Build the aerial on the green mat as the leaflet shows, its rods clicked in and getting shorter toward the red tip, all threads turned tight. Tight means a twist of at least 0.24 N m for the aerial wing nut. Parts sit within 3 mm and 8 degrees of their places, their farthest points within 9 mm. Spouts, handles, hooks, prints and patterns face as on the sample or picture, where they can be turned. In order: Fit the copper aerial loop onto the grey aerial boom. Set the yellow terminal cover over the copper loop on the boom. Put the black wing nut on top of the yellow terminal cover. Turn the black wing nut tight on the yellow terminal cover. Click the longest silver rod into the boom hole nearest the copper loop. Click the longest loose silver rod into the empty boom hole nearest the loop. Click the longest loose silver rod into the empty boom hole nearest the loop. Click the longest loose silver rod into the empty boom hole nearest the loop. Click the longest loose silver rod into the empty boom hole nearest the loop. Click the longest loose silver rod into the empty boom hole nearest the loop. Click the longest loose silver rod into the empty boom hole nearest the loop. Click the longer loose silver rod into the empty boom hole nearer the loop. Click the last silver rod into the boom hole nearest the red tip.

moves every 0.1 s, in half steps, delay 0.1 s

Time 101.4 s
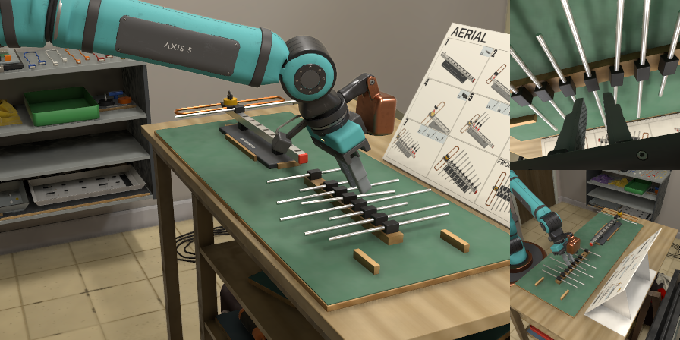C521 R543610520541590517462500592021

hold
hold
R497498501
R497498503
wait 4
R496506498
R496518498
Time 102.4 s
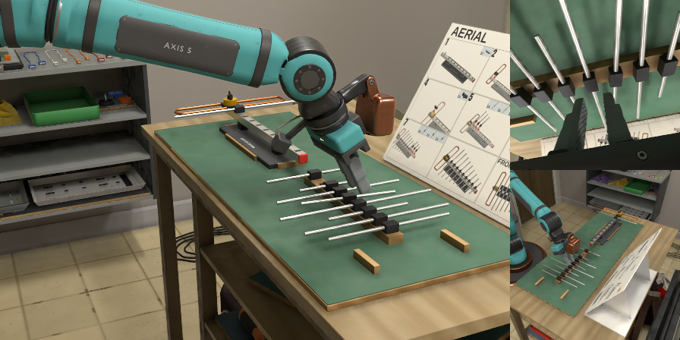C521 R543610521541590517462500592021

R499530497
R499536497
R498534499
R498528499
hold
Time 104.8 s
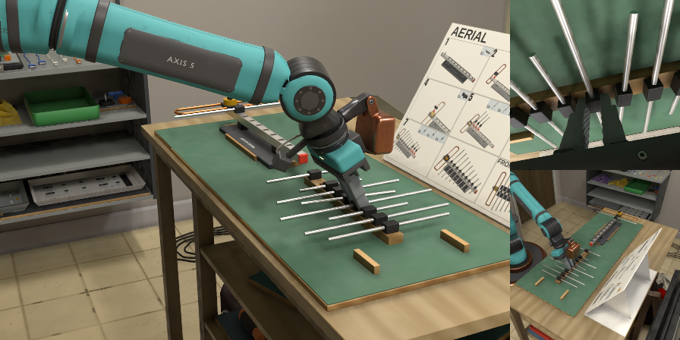C521 R543617520541590517462500592014

R497458501
R497440503
R492426514
R485414531
R473420560
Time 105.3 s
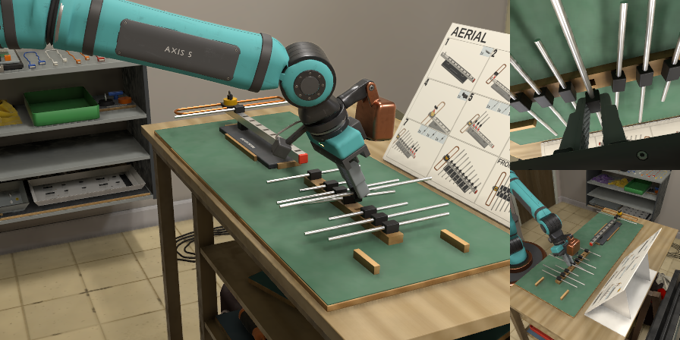C521 R543610521541590517462500592014

R459438595
R447460623
R439478639
R436488647
R435494648
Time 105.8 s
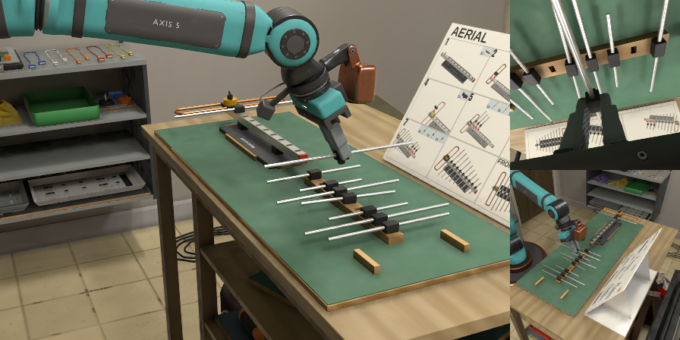C521 R536600537541590516462501593014

R435498649
R435498649
R435498649
R435498649
R435498648
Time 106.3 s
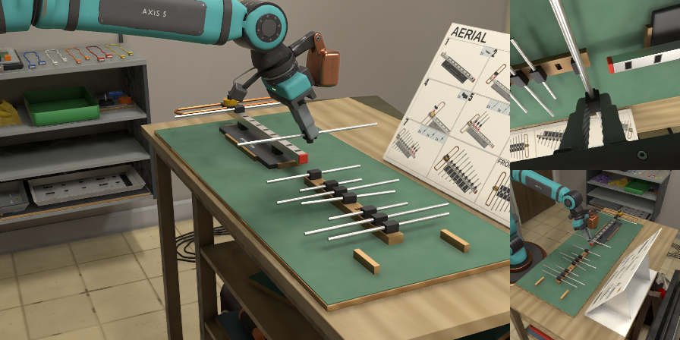C521 R524599565541590516462501593014

R435498648
R435498648
R435496648
R435496648
R436498647
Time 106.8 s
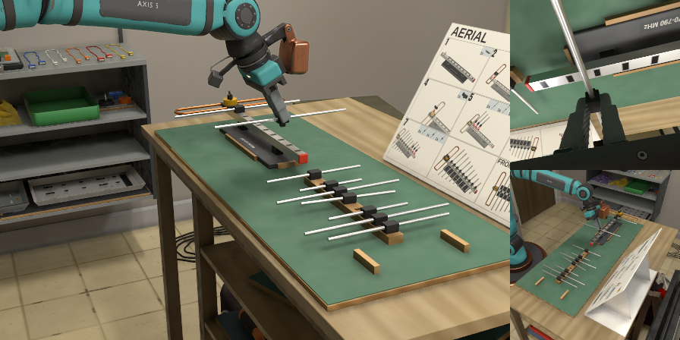C521 R512599593541590516462501593014

R438498647
R438498647
R439498639
R444502626
R453508604
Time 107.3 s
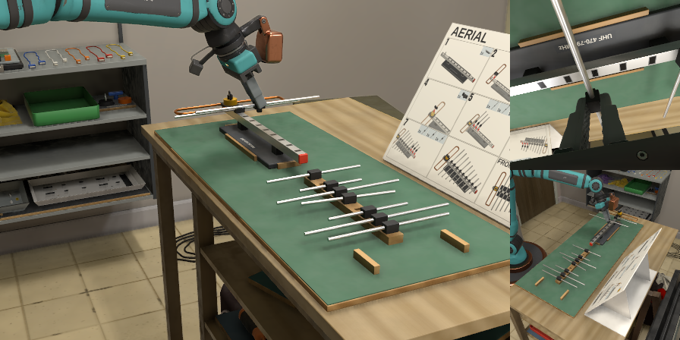C521 R501599621541590516462501593014

R465516581
R475522555
R485530531
R490526513
hold
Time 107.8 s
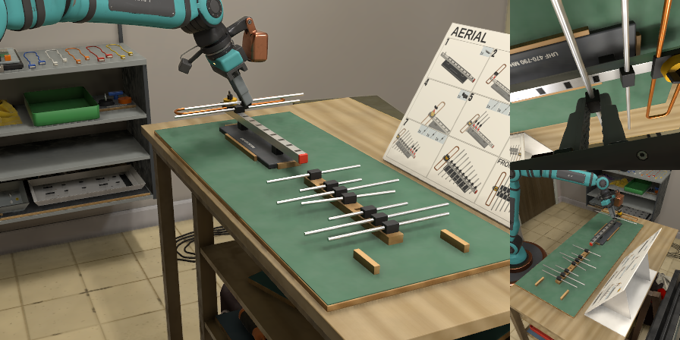C521 R494603636541590516462500593014

R498508499
hold
hold
hold
R499496497
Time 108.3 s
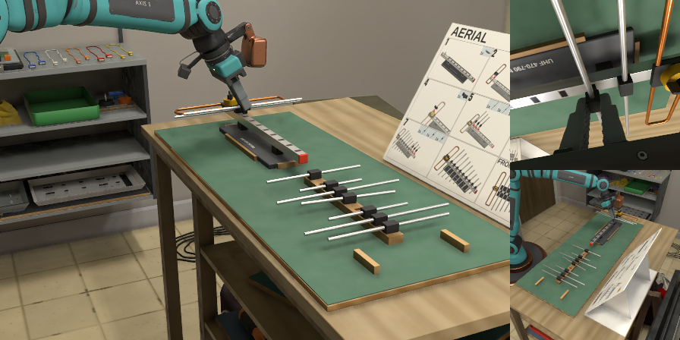C521 R494605637541590517462500592014

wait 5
R500498496
hold
hold
R501502498
R500506500
R500514500
R501518498
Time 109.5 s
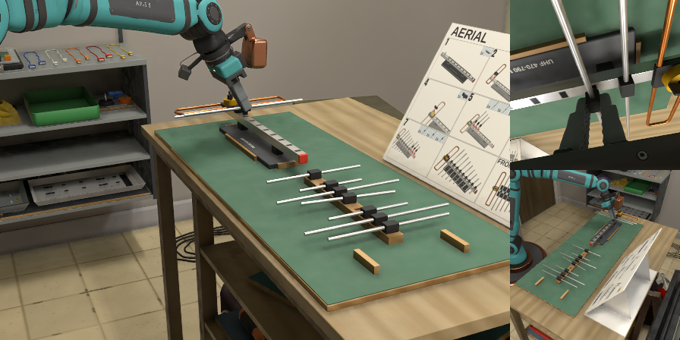C521 R494606637541590517462500592014

R501524498
R499528497
R499530497
R499534497
hold
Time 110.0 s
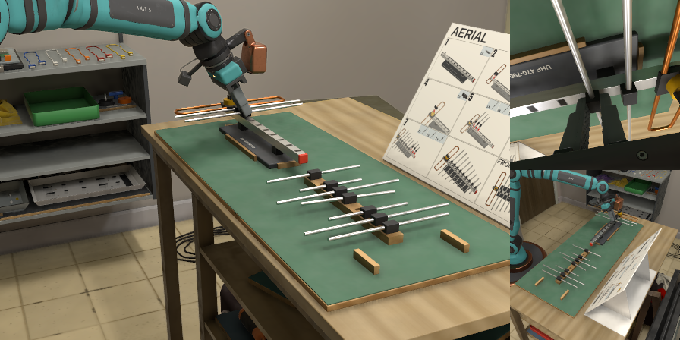C521 R494609637542589517462500592014

hold
R499524497
R499514497
R499504497
R499494497
R499492497
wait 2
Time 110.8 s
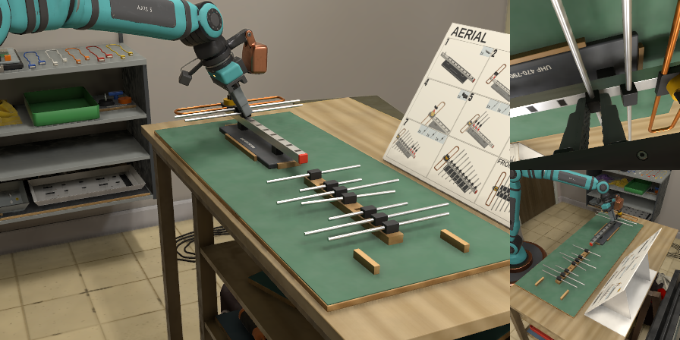C521 R494609637541590517462500592014

hold
R499492497500500500510
R499492497500500500507
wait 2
R499496497
R499482497
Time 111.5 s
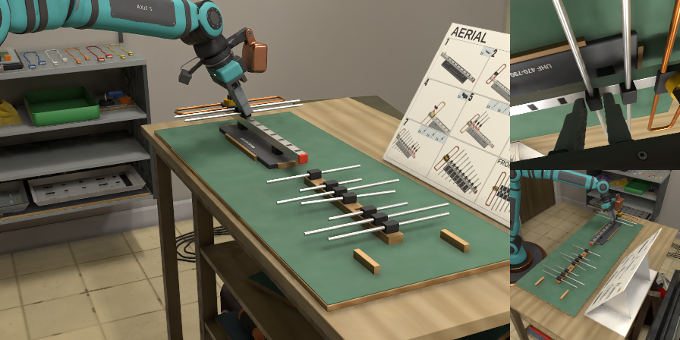C521 R494608637541590517462500592021

R500466496
R505450483
R513444464
R528450427
R541464394
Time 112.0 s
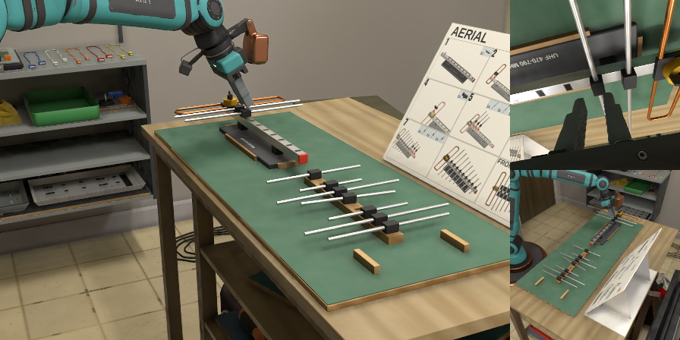C521 R495602635541590517462500592021

R552480368
R558490355
R560494349
R561496348500502500500
R561496348
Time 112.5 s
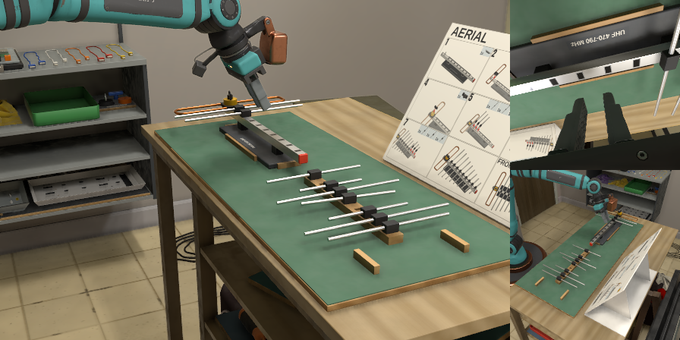C521 R505599611541590517462500592021

R561498348
R560498347
R560498347
R562498348
R562496348
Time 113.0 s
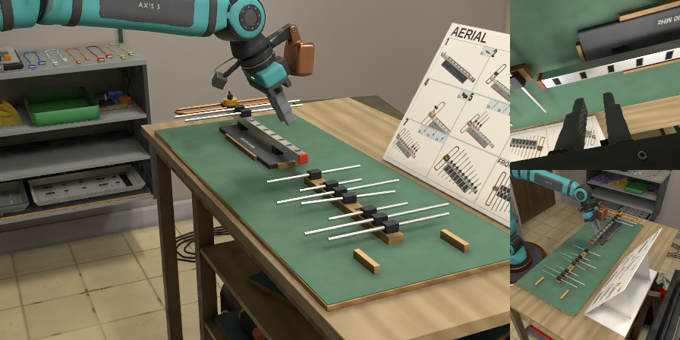C521 R517599583540590517462499593021

R561496350
R561496350
R559498349
R560498347
R560498347
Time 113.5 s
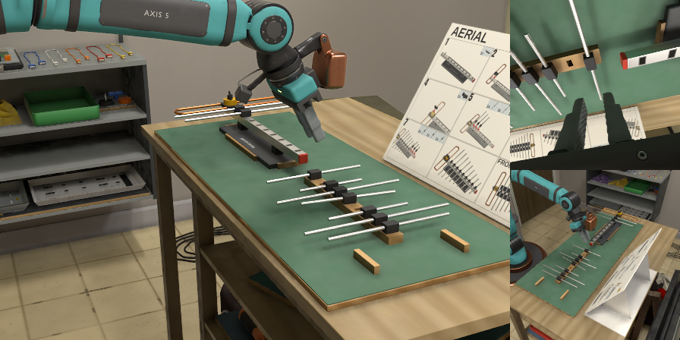C521 R529599555541590517462499593021

R561498350
R561498350
R560498352
R559500355
R554504362
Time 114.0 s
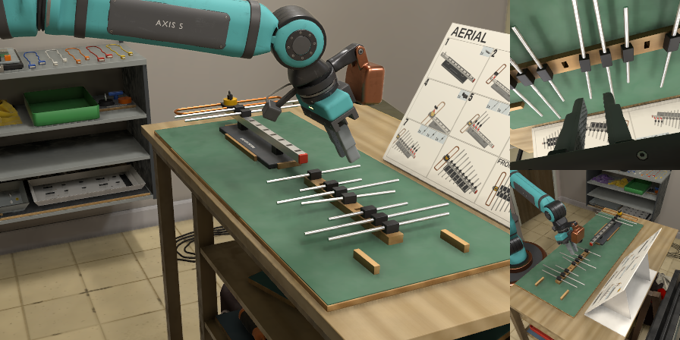C521 R540599527541590517462499593021

R546514383
R537524405
R525534434
R515540458
R506544479
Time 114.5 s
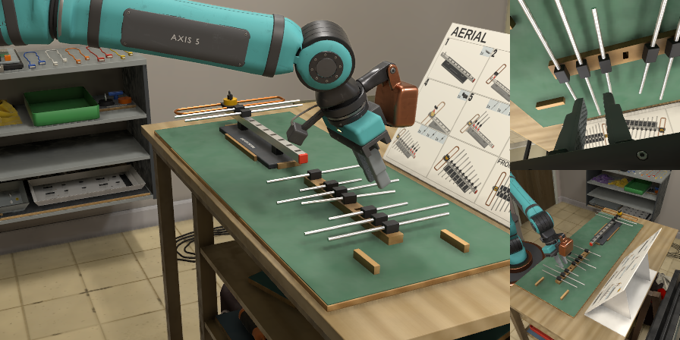C521 R548603507541590517462500593021

R502542490
R499530497
R498516499
hold
hold
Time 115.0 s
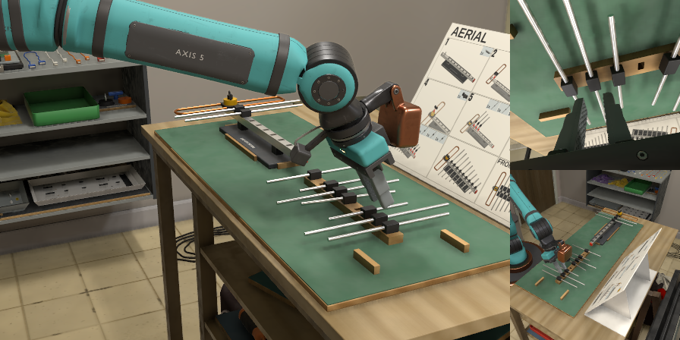C521 R549610505541590517463500593021

hold
hold
hold
R497498503
R496498505
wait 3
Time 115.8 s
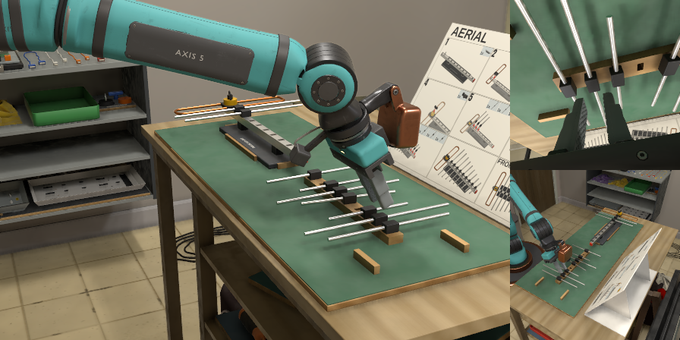C521 R549610505541590517463500593021

hold
R497506501
R496516500
R496528500
R497536501
R497534501
R497528501
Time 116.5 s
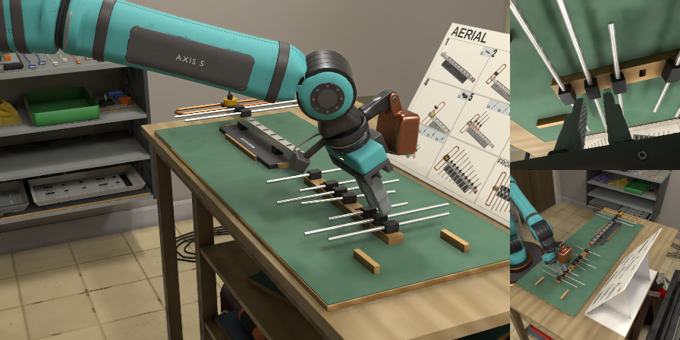C521 R549613505541590517463500593021

R497518501
hold
hold
hold
hold
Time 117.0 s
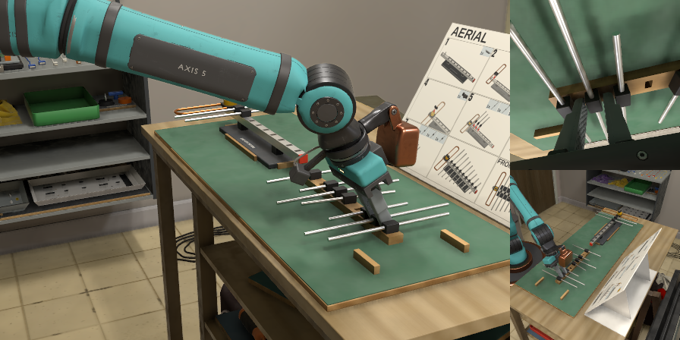C521 R549618506541590517463500593021

R497496501501500498479
hold
hold
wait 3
R497496501
R497484501
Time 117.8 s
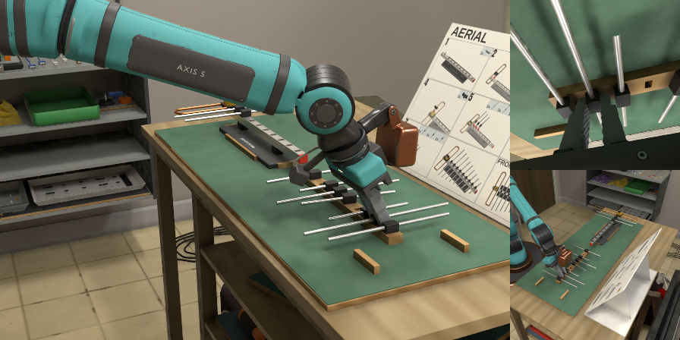C521 R549617506541589517463500593014

R497468501
R497450501
R496436505
R490422520
R482416540
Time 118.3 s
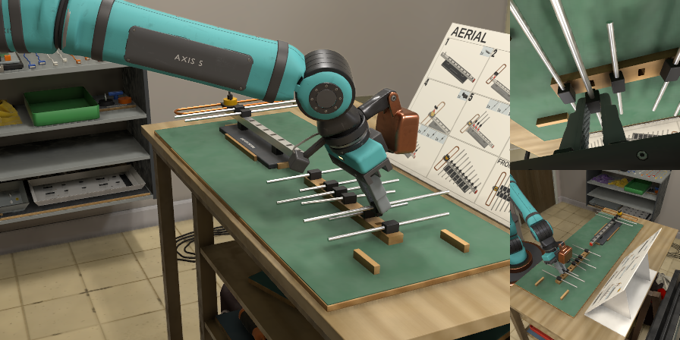C521 R549611506541589517463500593014

R466428573
R454446604
R445468627
R440482640500498500500
R438492643
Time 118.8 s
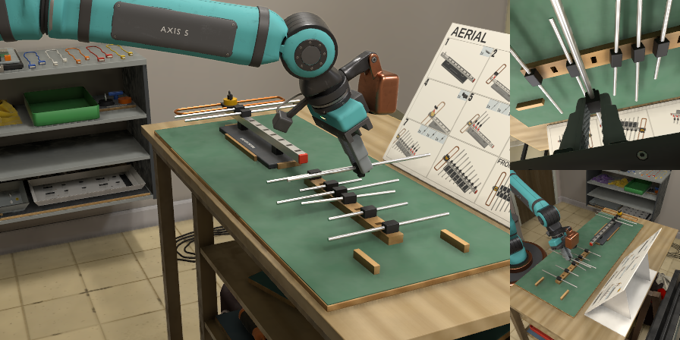C521 R542600521541589516463500593014

R437494645
R437496645
R437498643
R437498645
R437498645
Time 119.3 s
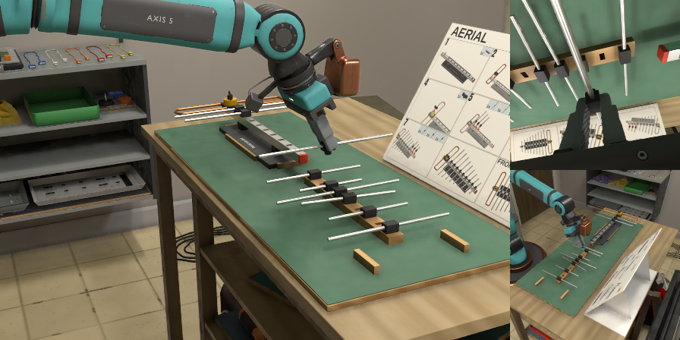C521 R531600548541590516462501593014

R437498645
R439498644
R439498644
R439498644
R437498643
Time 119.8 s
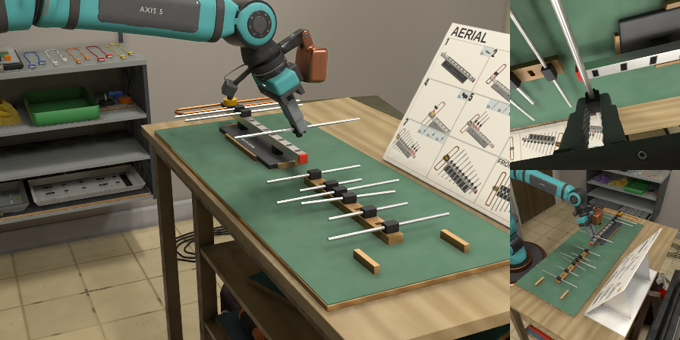C521 R520600575541590516462501593014

R437498643
R437496643
R437496643
R439498644
R441498640
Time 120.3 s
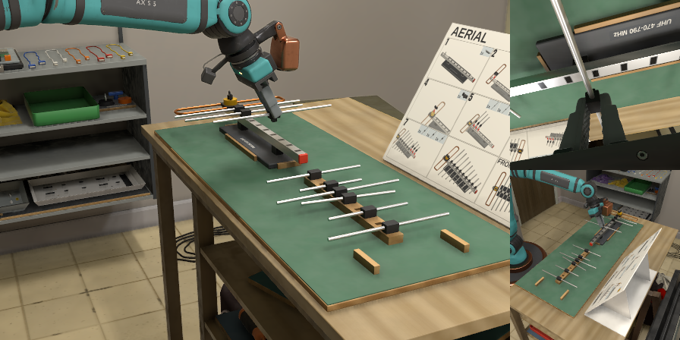C521 R509600602541590516462501593014

R446500627
R452504612
R461512585
R471520561
R480526537
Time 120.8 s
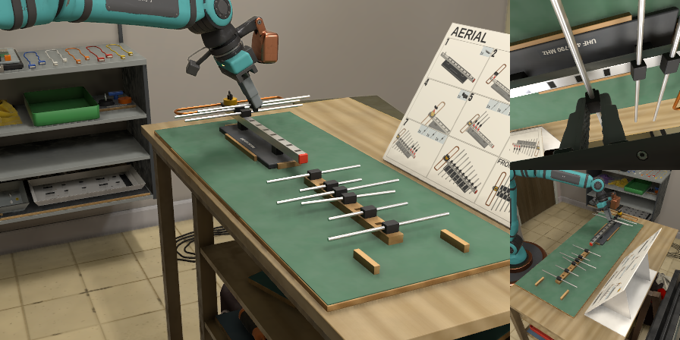C521 R499601624541590516462501592014

R490528520
R495522507
hold
hold
hold
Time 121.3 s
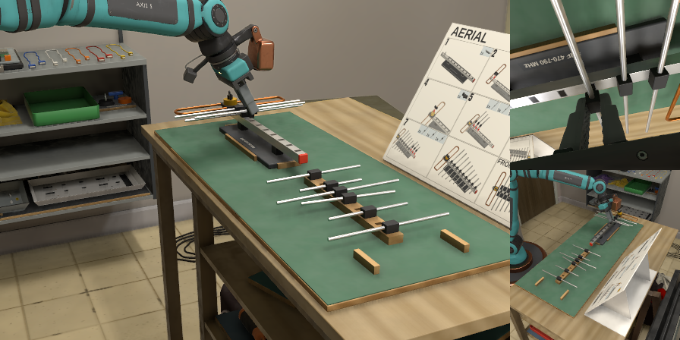C521 R498605628541590517462500592014

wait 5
R500496496
hold
hold
R502502496
R502508496
R501514498
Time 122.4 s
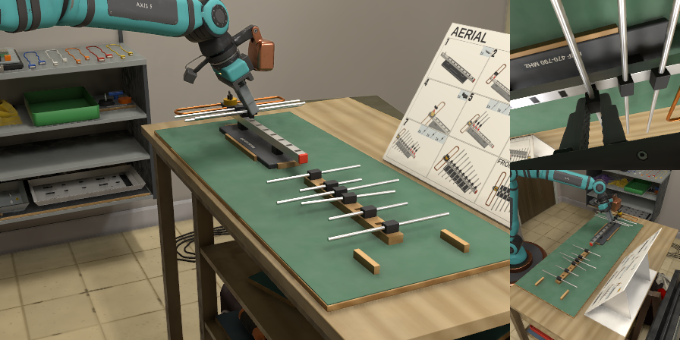C521 R498606628541590517462500592014

R499520497
R499524497
R499528497
R499530497
R499532497
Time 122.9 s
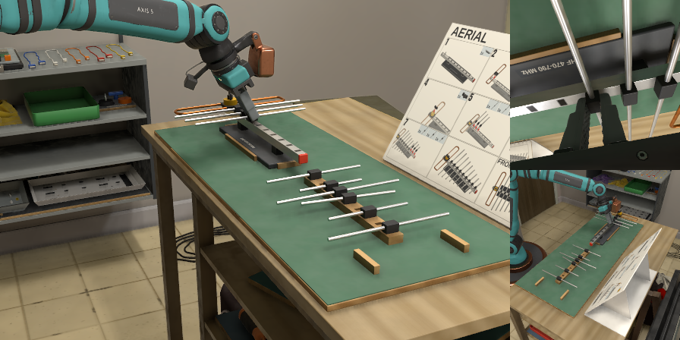C521 R498609628541589517462500592014

R501534498
hold
R502524496
R502514496
R502504496
R499494497
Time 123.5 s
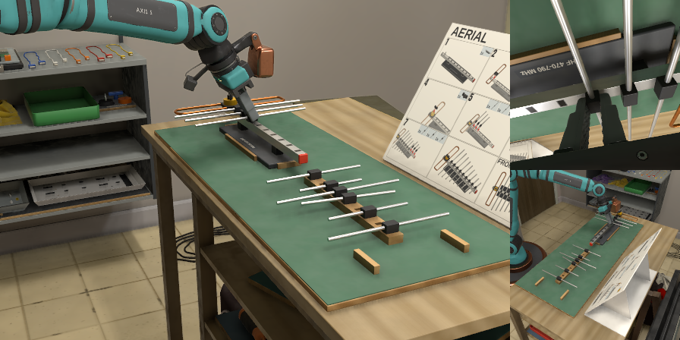C521 R498609628542589518462500592014

hold
R499492497
hold
hold
R500492496500500500510
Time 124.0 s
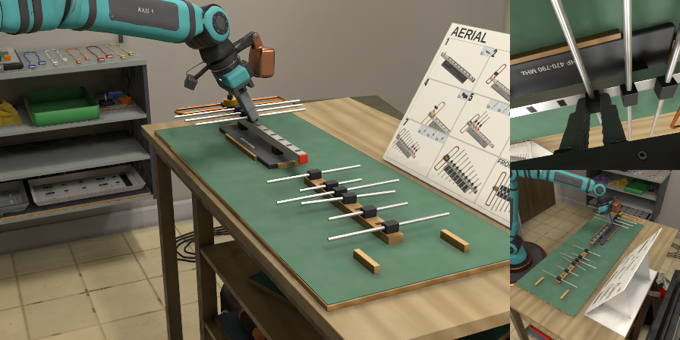C521 R498609628541590517462500592014

R500492496500500500507
R499492497
R501484498
R502468496
R503452486
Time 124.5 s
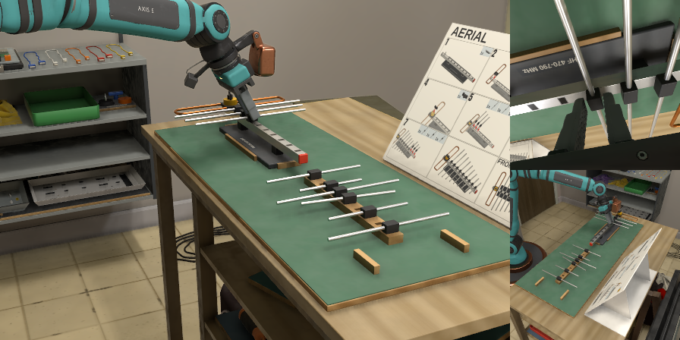C521 R498608628541590517462500592021

R510444470
R524450436
R538464403
R550478374
R555488361
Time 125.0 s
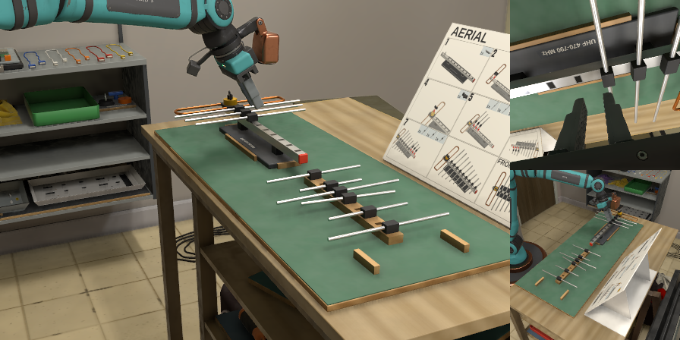C521 R501600621541590517462500592021

R558494355
R559496353
R559498353
R559498353
R559498353
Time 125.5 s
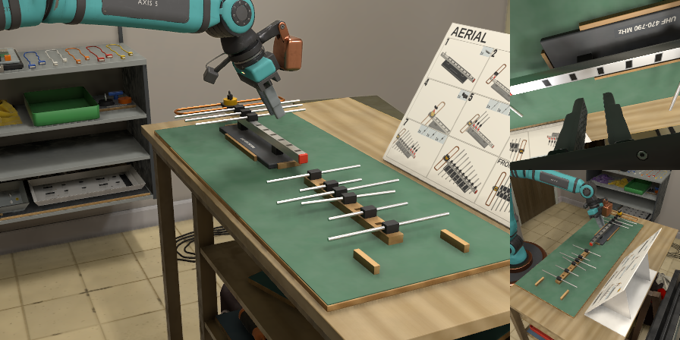C521 R512599595540590517462500592021

R558498355
R558496355
R558496355
R558496355
R558498355
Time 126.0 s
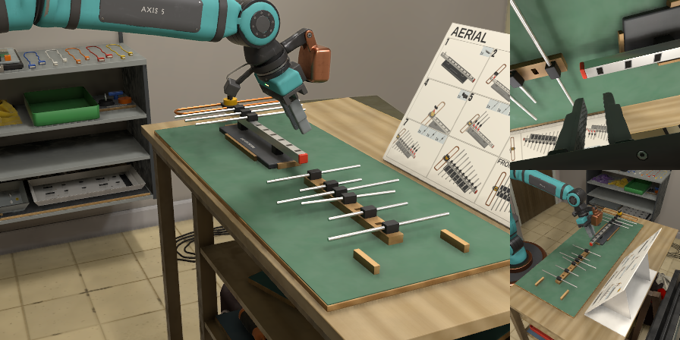C521 R523599568540590517462500592021

R554500360
R550506369
R543516392
R533526414
R522536442
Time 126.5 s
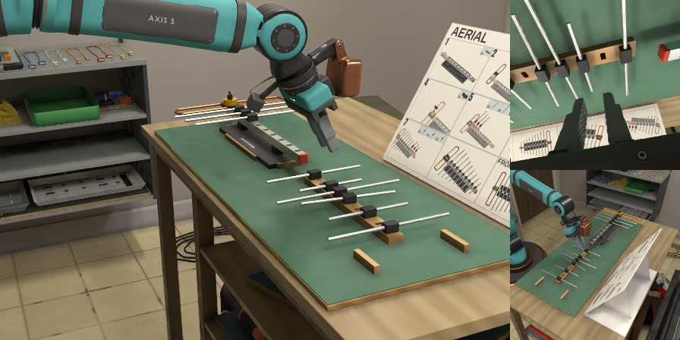C521 R533600543541590517462500592021

R513542462
R507542479
R502538490
R499528497
hold
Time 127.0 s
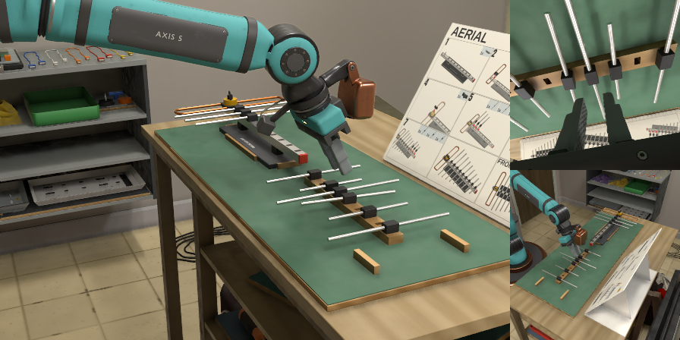C521 R537607535541590517462500592021

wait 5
R497498501
hold
hold
R497506501
R496518500
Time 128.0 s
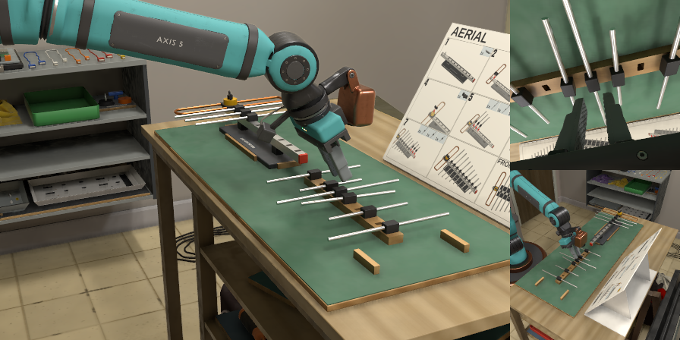C521 R537610535541590517462500592021

R496530500
R496536500
R497534501
R497528501
R498518499
